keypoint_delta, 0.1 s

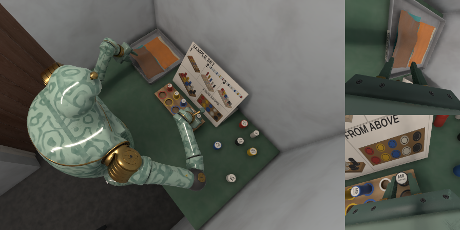R 137 1088 379, 47 82 32, 58 -2 -81, 29. L -253 1025 745, 41 85 32, 69 -52 50, 45. Base. Camera 1164, -1 94 34, 100 1 0

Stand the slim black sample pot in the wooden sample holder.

R500504500502500496497500504 L500500500 B500500500
